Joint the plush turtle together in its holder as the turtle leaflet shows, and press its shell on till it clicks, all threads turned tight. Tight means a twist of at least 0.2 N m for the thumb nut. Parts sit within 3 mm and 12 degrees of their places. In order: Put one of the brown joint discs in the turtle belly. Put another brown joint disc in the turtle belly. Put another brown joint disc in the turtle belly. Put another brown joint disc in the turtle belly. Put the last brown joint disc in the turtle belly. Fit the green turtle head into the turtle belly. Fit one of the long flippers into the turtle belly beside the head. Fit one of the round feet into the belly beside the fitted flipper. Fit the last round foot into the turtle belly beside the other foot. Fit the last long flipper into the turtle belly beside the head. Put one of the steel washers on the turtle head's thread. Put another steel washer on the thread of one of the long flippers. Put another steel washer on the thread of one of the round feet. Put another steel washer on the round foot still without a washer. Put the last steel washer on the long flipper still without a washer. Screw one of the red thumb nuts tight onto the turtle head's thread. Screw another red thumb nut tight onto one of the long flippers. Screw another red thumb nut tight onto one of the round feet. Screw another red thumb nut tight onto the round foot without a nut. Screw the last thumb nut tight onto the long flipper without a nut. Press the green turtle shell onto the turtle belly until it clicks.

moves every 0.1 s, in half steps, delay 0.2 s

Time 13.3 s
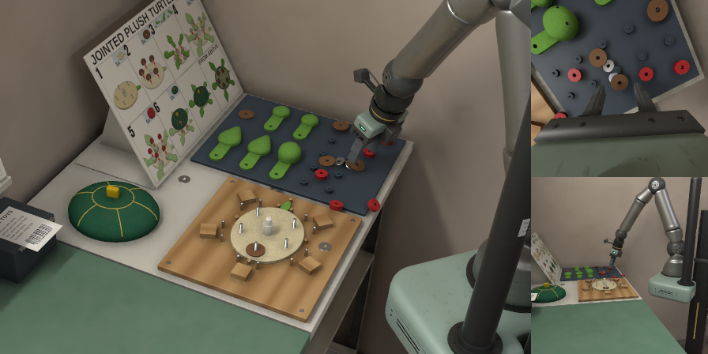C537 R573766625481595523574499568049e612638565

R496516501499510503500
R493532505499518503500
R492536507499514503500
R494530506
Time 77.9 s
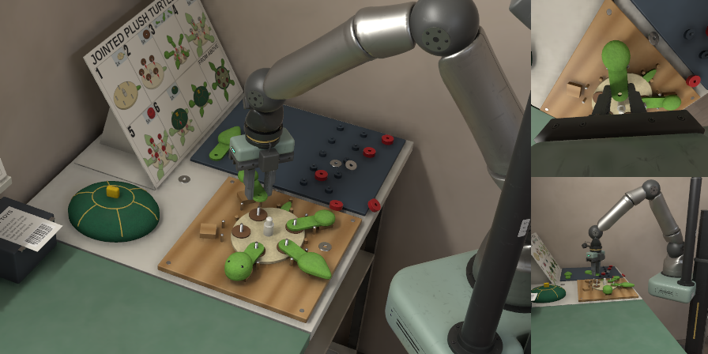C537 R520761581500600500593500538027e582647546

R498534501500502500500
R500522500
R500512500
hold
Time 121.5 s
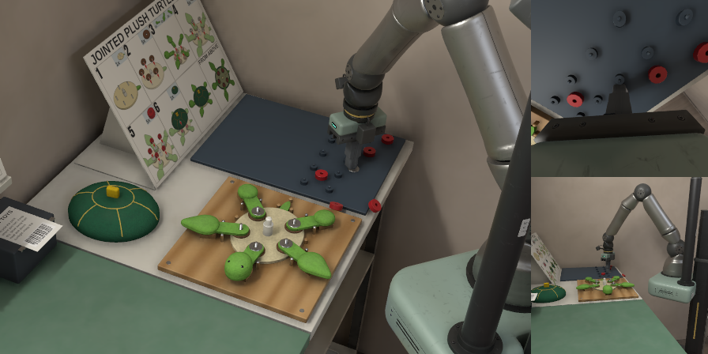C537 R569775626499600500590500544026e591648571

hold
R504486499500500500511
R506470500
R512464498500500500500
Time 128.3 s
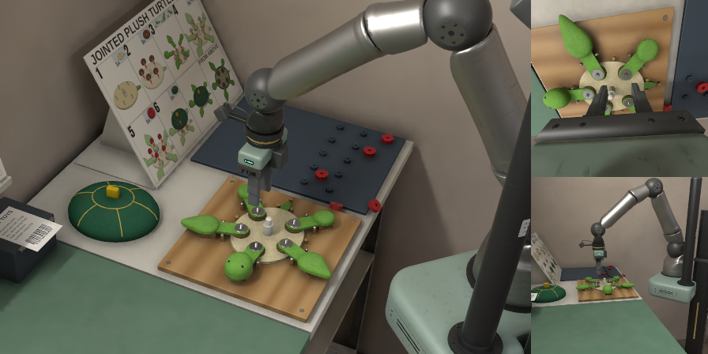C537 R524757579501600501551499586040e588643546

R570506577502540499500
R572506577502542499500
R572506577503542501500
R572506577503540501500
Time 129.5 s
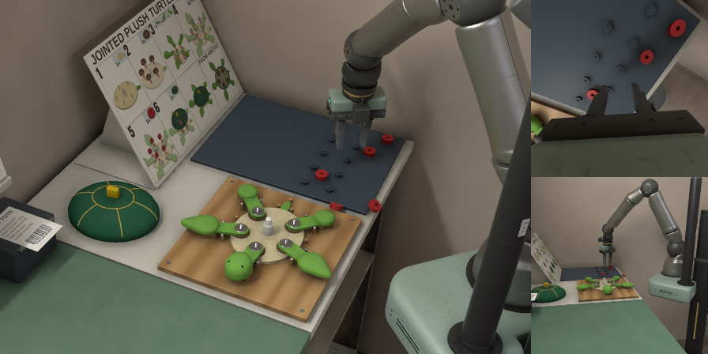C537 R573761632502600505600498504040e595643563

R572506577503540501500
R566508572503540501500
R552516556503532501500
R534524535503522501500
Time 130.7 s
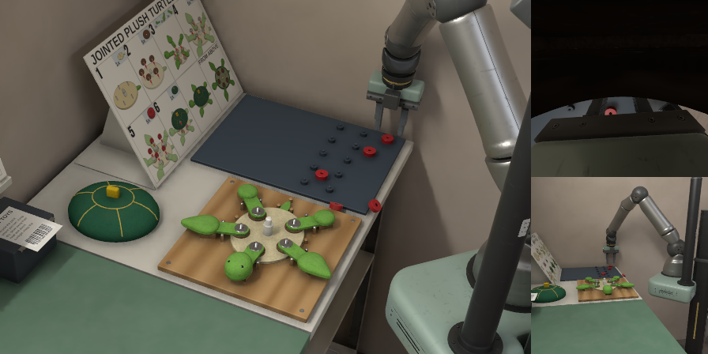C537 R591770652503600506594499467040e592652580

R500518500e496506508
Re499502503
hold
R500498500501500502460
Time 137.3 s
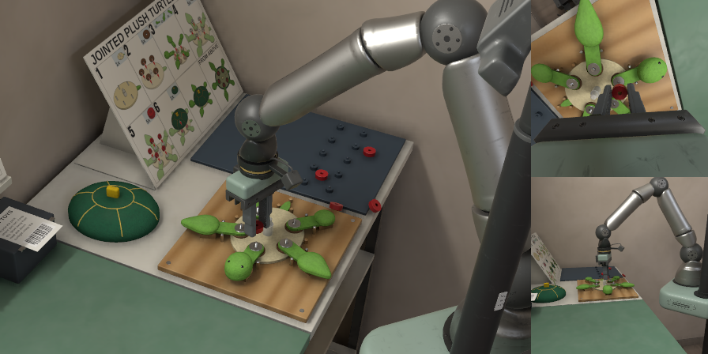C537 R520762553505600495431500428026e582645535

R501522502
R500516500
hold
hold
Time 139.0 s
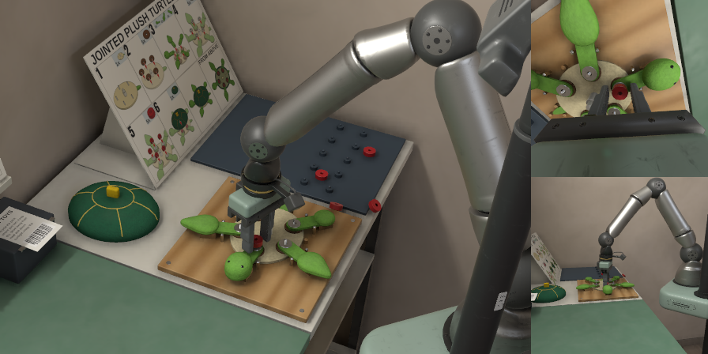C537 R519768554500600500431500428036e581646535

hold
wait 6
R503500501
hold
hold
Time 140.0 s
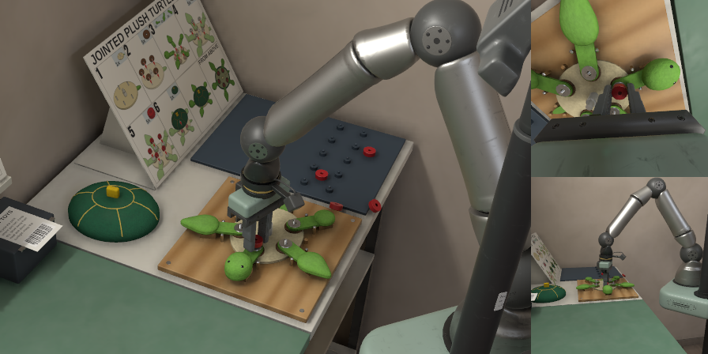C537 R519768554500600500431500428026e581646535

hold
R500500500500546500500
R500500500500594500500
R500500500500608500500
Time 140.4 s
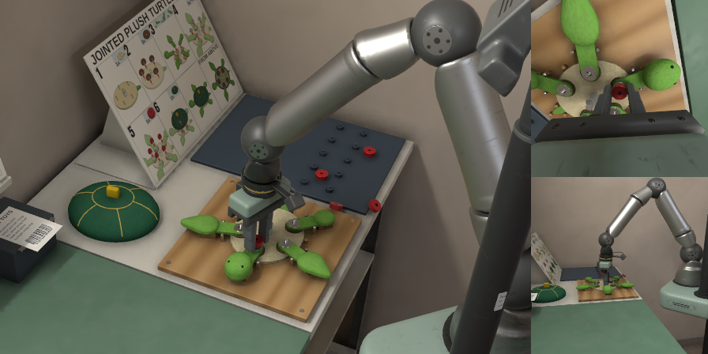C537 R519768554500600500421500438026e580646534

R501500502500608500500
R500500500500610500500
R500500500500610500500e483498470
R500500500500608500500
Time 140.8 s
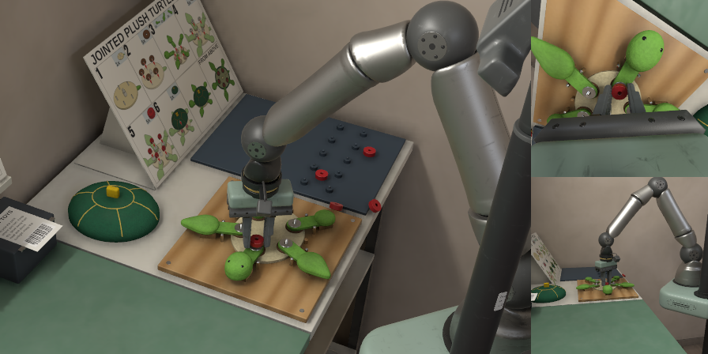C537 R519768554500600500400500507026e577645529

R500500500500608500500
R500500500500608500500
R502500499500608500500
R502500499500610500500
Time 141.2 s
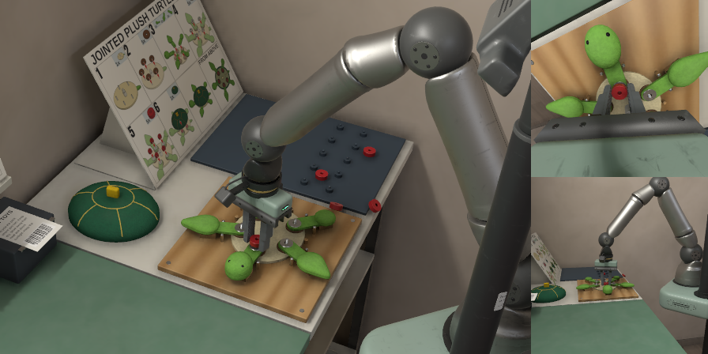C537 R519768554500600500447500585026e574645523

R500500500500610500500
R501500502500608500500e481504469
R501500502500608500500
R502500499499608498500
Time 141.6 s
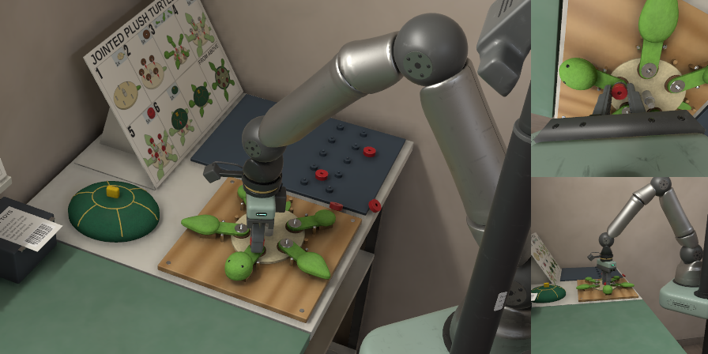C537 R519768554500600500517500598026e571645517

R500500500499608498500
R500500500500610500500
R500500500500610500500
R502500499500608500500
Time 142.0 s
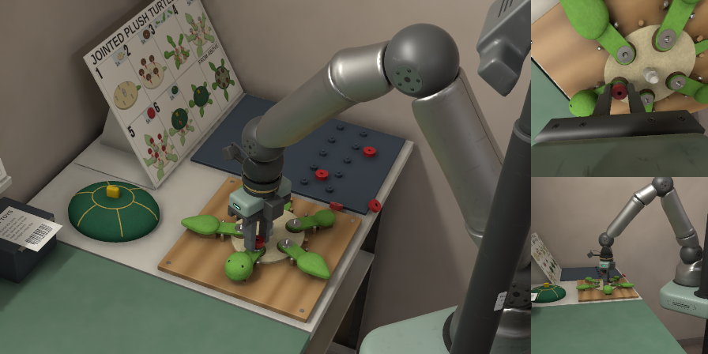C537 R519768554500600500585500553026e567646511

R500500500500608500500
R500500500500610500500e477512464
R500500500500610500500
R499500498500608500500
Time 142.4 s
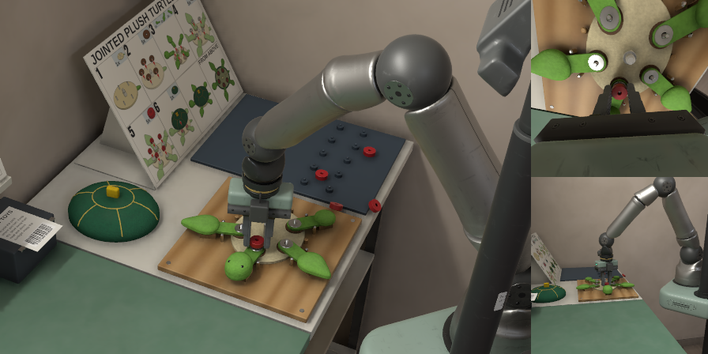C537 R519768554500600500593500463026e563648505

R500500500500608500500
R500500500500608500500
R500500500500602500510
R500500500500562500507
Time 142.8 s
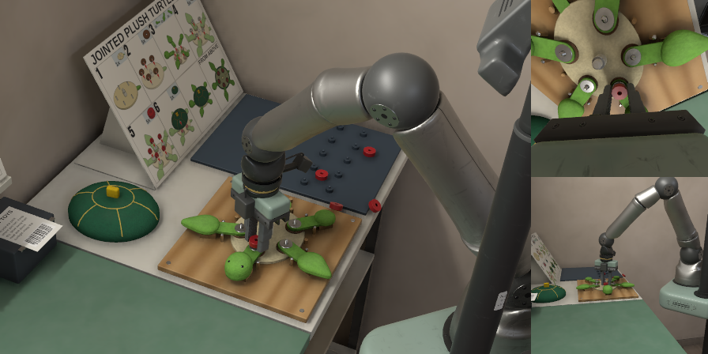C537 R519768554500600500544500410026e559651497

R500500500500512500500
R501500502500456500500
R500500500500412500500e515488524
R500500500500394500500
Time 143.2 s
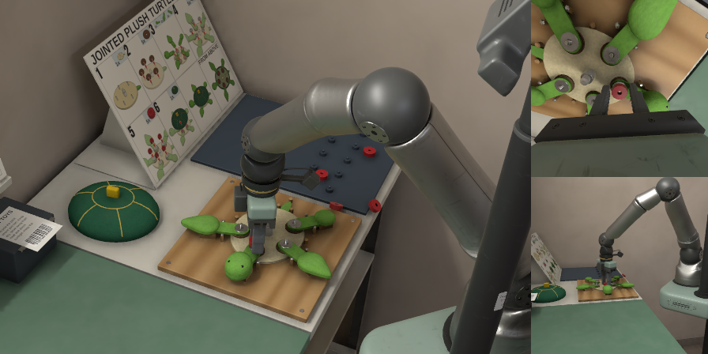C537 R519768554500600500515500401033e558651497

R500500500500392500500
R501500502500392500500
R500500500500390500500
R499500498500390500500
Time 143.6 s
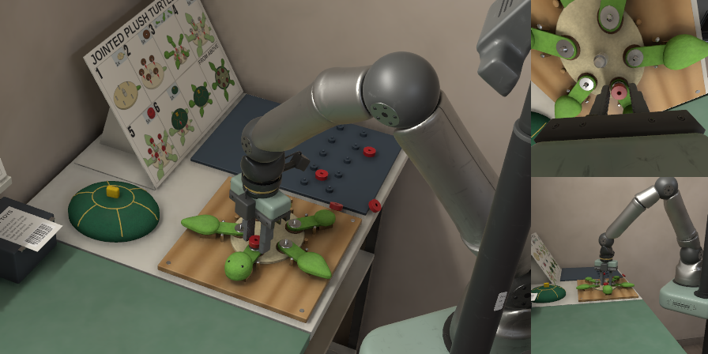C537 R519768554500600500586500450033e563648504

R502500499500392500500
R500500500500392500500
R500500500500392500500e512496523
R500500500500392500500
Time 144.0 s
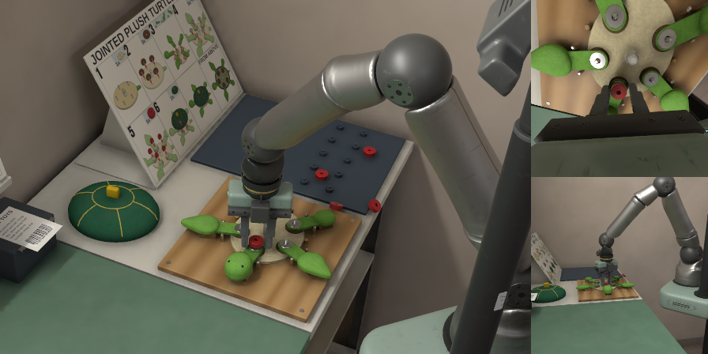C537 R519768554500600500595500531033e567646511

R500498500500390500500
R500498500500390500500
R500500500500392500500
R500502500500392500500
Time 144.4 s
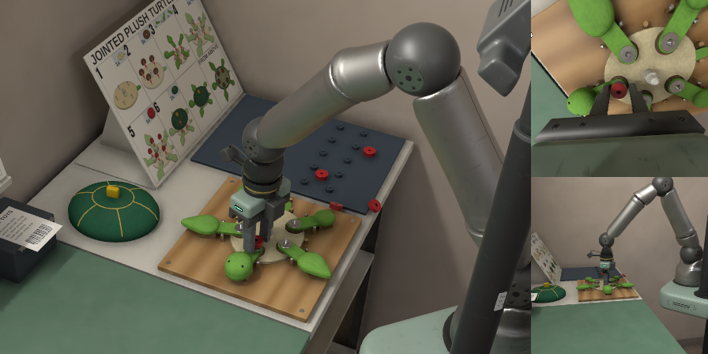C537 R519768554500600500540500592033e571645516

R500500500500392500500
R500500500500392500500
R500500500500390500500e510500518
R500500500500390500500
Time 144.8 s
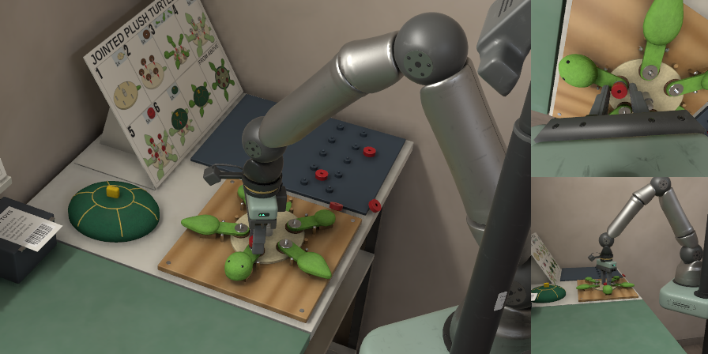C537 R519768554500600500469500595033e574644523

R499500498500392500500
R501500502500392500500
R500500500500390500500
R500500500500392500500
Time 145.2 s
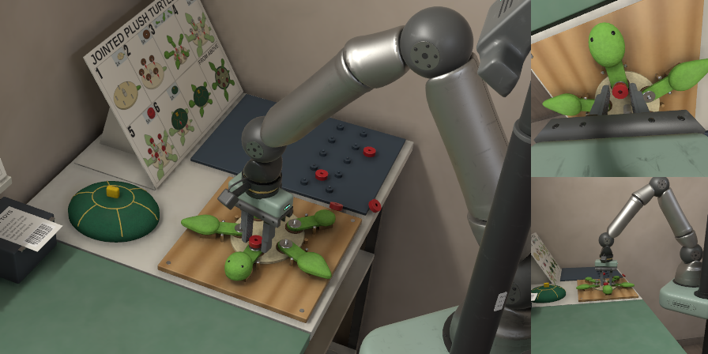C537 R519768554500600500409500541033e577645527

R500500500500392500500
R500500500500392500500
R500500500500398500500e512502521
R500500500500438500500
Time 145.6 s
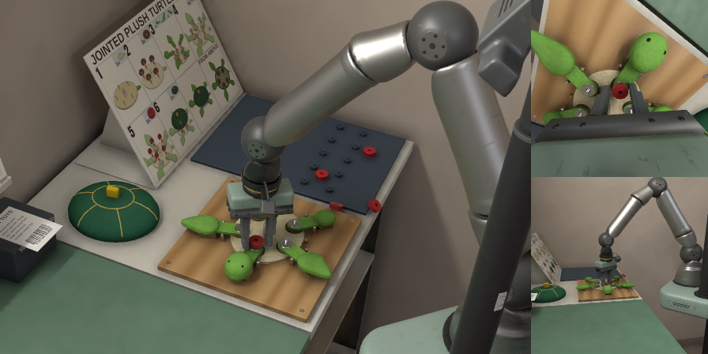C537 R519768554500600500409500459033e580646534

R500500500500480500500
hold
R500500500498500501467
hold
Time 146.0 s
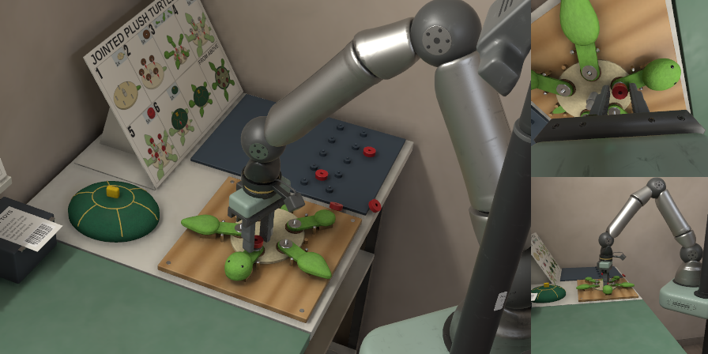C537 R519768554500600500431500428033e581646535

hold
hold
hold
hold
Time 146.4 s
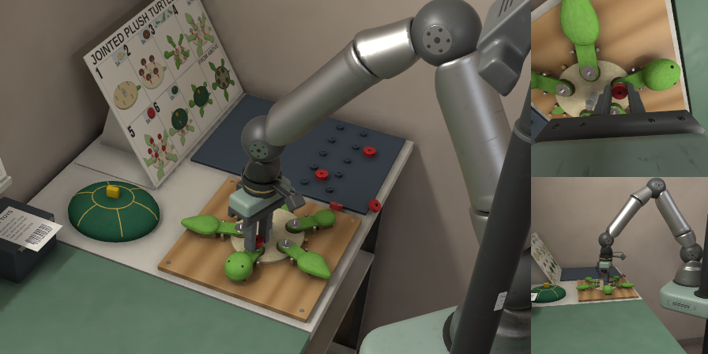C537 R519768554500600500431500428026e581646535

R500500500500548500500
R500500500500594500500
R500500500500608500500
R500500500500608500500
R500500500500608500500
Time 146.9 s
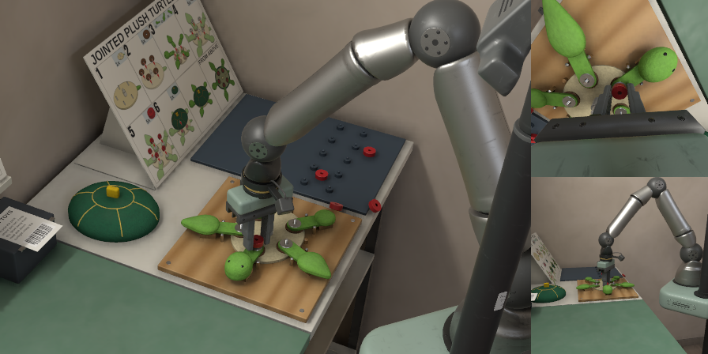C537 R519768554500600500403500476026e579645532

R500500500500608500500e482498468
R500500500500608500500
R500500500500610500500
R500500500500610500500
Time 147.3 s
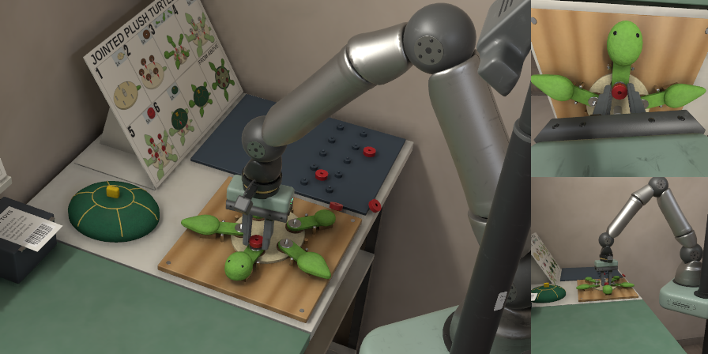C537 R519768554500600500411500547026e575645525

R502500499500608500500
R502500499500608500500
R500500500499610498500
R500500500499610498500
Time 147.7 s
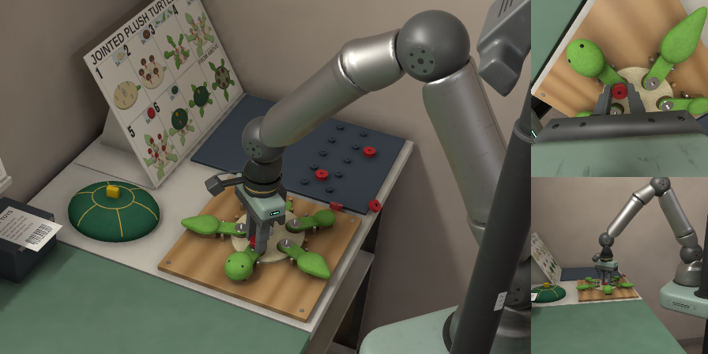C537 R519768554499600500475500597026e573645520

R500500500500608500500e483504470
R500500500500608500500
R500500500500608500500
R500500500500608500500
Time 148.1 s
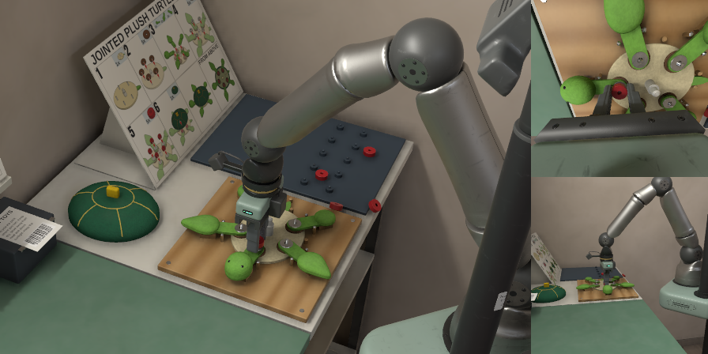C537 R519768554500600500564500577026e569645514

R502500499500610500500
R500500500500610500500
R500500500500608500500e478510467
R500500500500608500500
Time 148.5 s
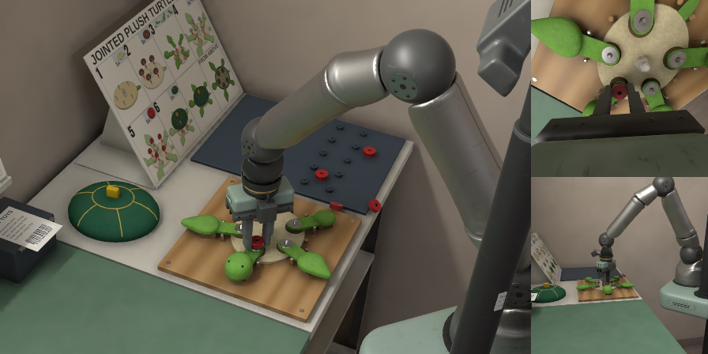C537 R519768554500600500599500514026e566647508

R500500500500610500500
R500500500500608500500
R500500500500608500500
R500500500500608500500e476518462
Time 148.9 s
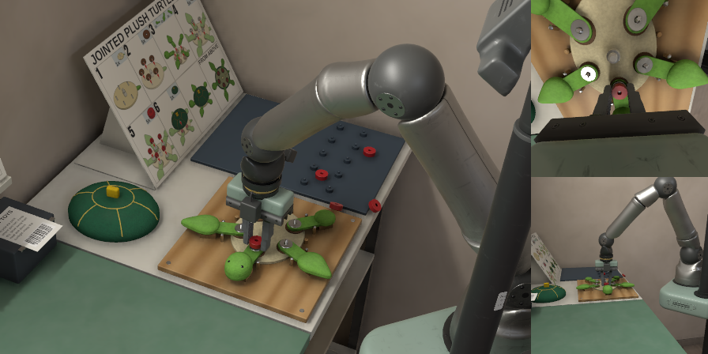C537 R519768554500600500577500436026e561649501

R500500500500602500510
R500500500500562500508
R501500502500522500500
hold
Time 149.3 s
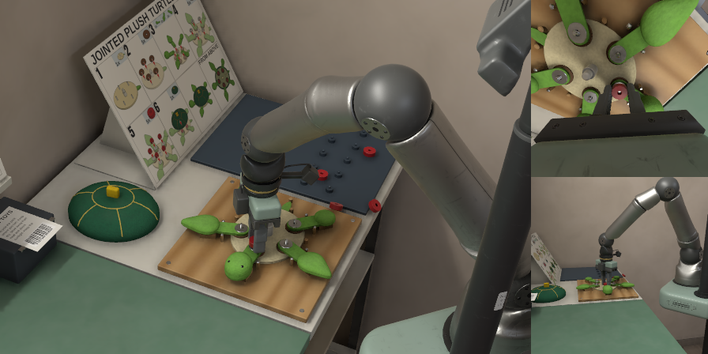C537 R519768554500600500511500401036e557653495

R500500500500492500500
R499500498500452500500
R500500500500410500500
R501500502500394500500
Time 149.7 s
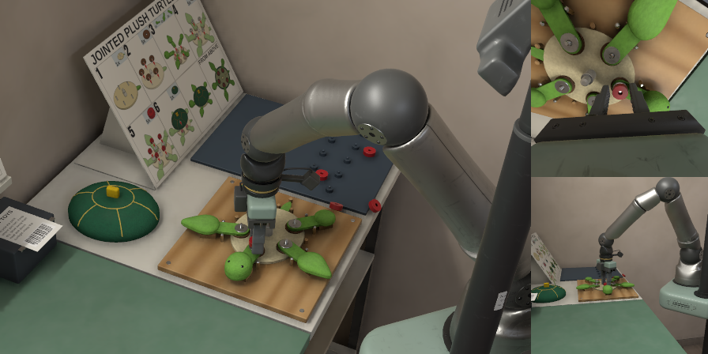C537 R519768554500600500514500401034e558652496

R500500500500392500500
R499500498500390500500
R500500500500390500500e520490527
R500498500500392500500
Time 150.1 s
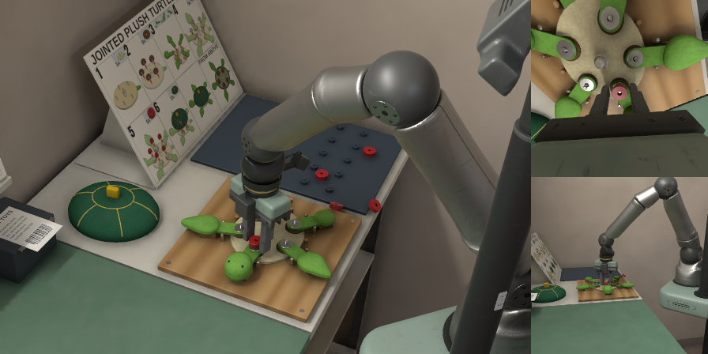C537 R519768554500600500587500450034e563648504

R500500500500392500500
R500500500500392500500
R500500500500392500500
R500500500500392500500
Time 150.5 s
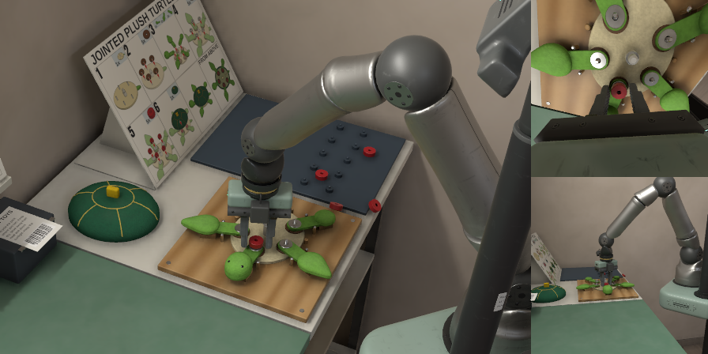C537 R519768554500600500598500521034e567646510

R500500500500390500500e512496523
R500500500499390498500
R500500500499392498500
R500500500500392500500
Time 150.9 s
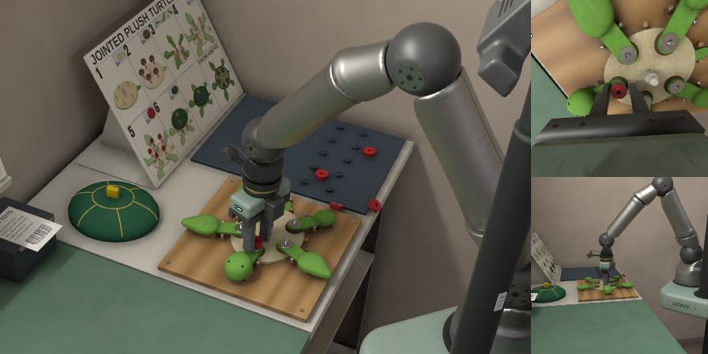C537 R519768554500600500540500592034e570645516

R500500500500390500500
R500500500500392500500
R500500500498392501500
R500500500500392500500e512500521
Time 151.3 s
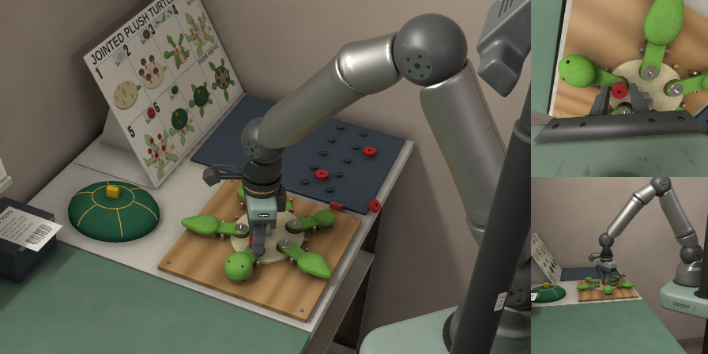C537 R519768554500600500469500595034e574645522

R500500500500392500500
R499500498500390500500
R501500502500390500500
R500500500500392500500
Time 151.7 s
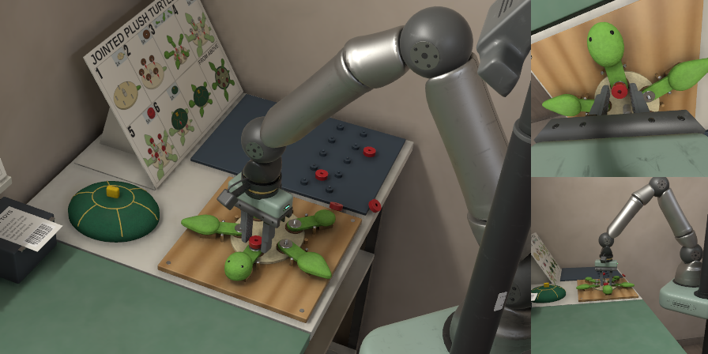C537 R519768554500600500409500541034e577645528

R500500500500392500500e512502521
R500500500500392500500
R499500498500398500500
R500500500498438501500
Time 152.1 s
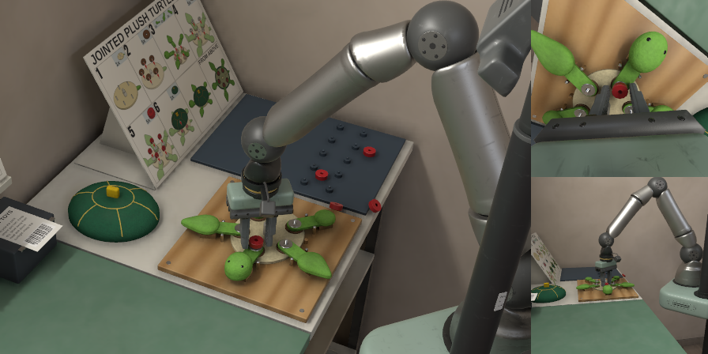C537 R519768554500600500409500459034e580645533

R500500500498480501500
R500500500500498500500
R500500500500500500467
hold
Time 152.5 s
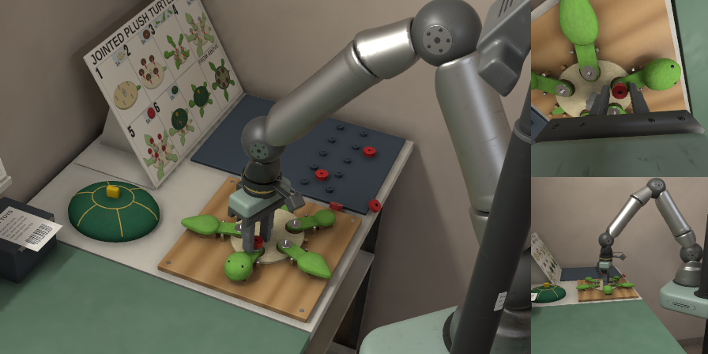C537 R519768554500600500431500428034e581646535

hold
hold
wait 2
R500500500500546500500
R500500500500594500500
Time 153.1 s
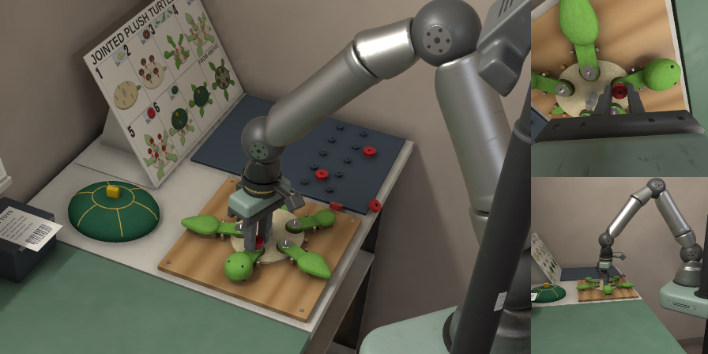C537 R519768554500600500431500428024e581646535

R500500500500608500500
R502500499500608500500
R502500499500610500500e482496468
R500500500500610500500
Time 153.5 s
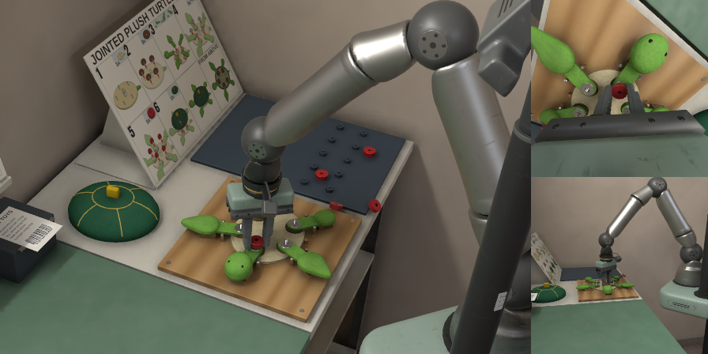C537 R519768554500600500400500507024e578645530

R500500500500608500500
R501500502500608500500
R500500500500608500500
R500500500500608500500
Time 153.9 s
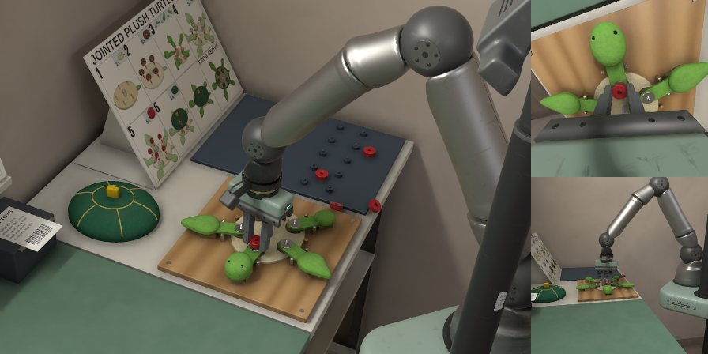C537 R519768554500600500438500579024e575645524

R500500500500610500500
R500500500500610500500
R500500500500608500500e483504470
R500500500500608500500
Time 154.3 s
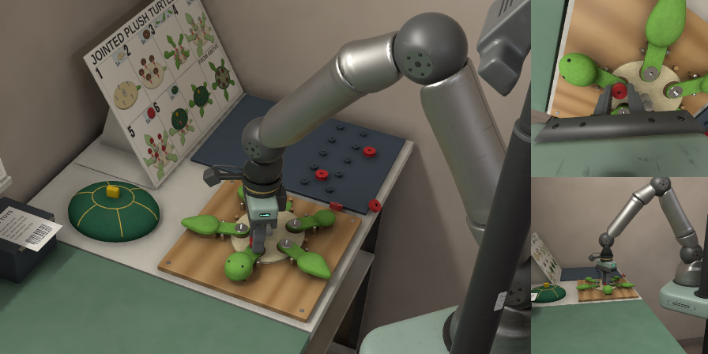C537 R519768554500600500507500600024e572645519

R500500500500608500500
R500500500500610500500
R500500500500610500500
R500500500500610500500
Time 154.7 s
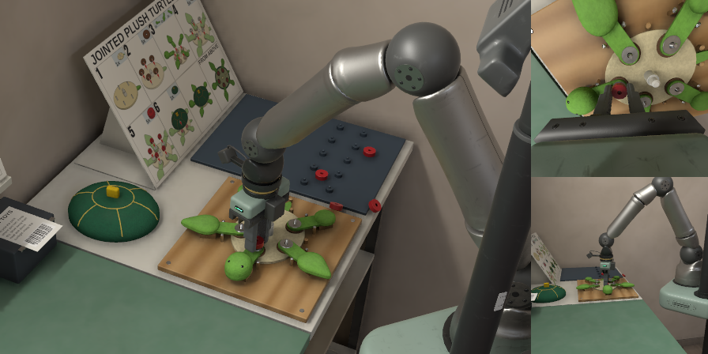C537 R519768554500600500579500562024e568646513

R500500500500608500500e481508469
R500500500500608500500
R500500500500608500500
R500500500500610500500
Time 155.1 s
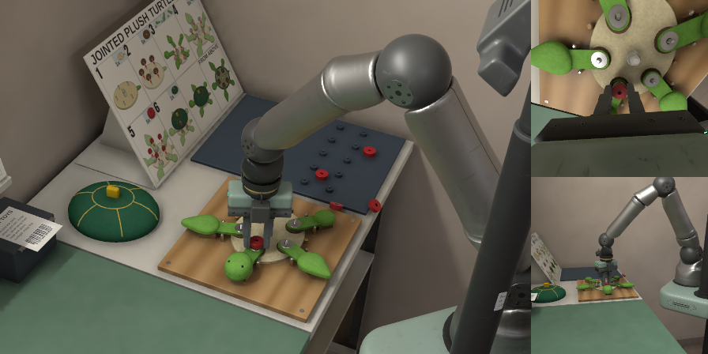C537 R519768554500600500599500483024e564647506

R500500500500610500500e479514463
R500500500500608500500
R500500500500608500500
R501500502500602500510
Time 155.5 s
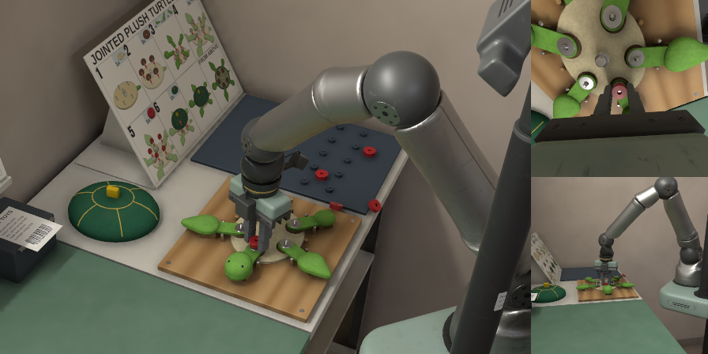C537 R519769554500600500553500415024e560650499

R502500499500562500509
R500500500502520499500
hold
R500500500500492500500
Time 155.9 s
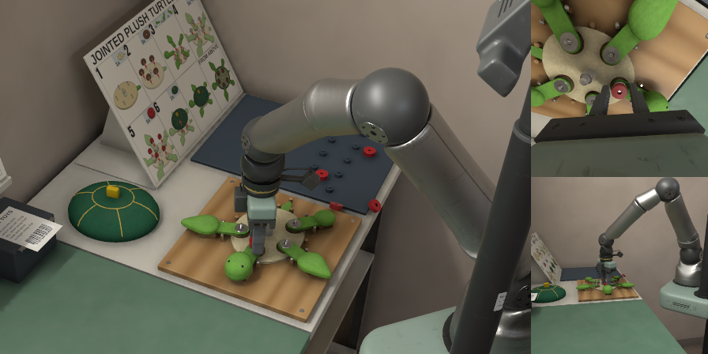C537 R519768554500600500507500400033e557653495

R500500500500454500500
R500500500500412500500
R500500500500394500500e519484531
R501500502500392500500
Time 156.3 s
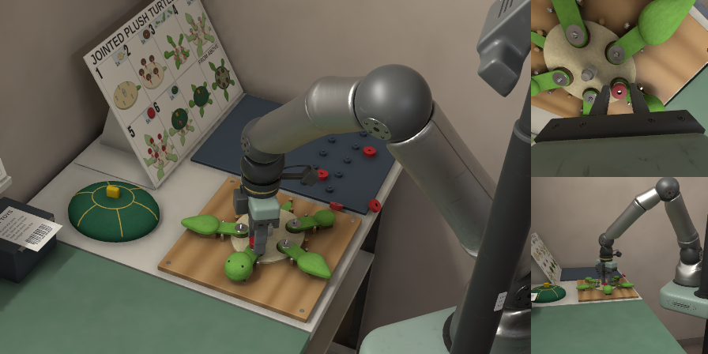C537 R519769554500600500541500409033e559651498

R500500500500390500500
R500498500498390501500
R500498500498392501500
R500500500500392500500
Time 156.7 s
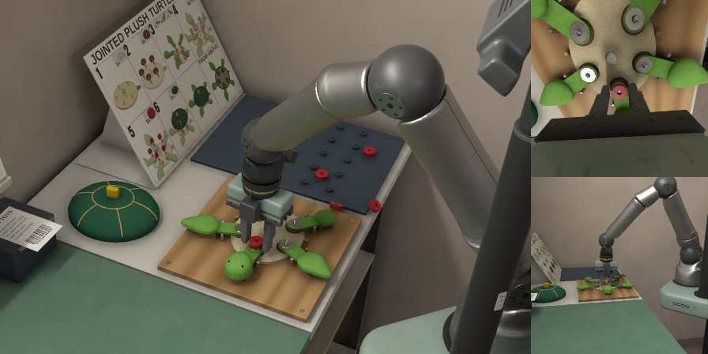C537 R519768554500600500598500480033e564648506

R500500500500392500500e514494523
R500500500500392500500
R499500498500390500500
R502500499500390500500
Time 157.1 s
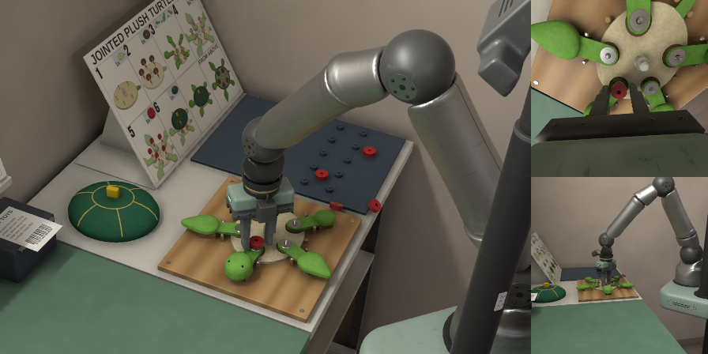C537 R519768554500600500581500559033e568646512

R500500500500392500500
R500500500500392500500
R500500500500392500500
R500500500500392500500
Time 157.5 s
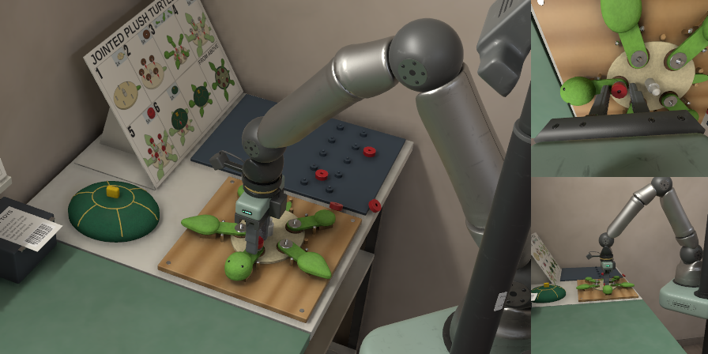C537 R519768554500600500510500599033e571645518

R500500500500390500500e511498519
R500500500500390500500
R500500500500392500500
R501500502500392500500
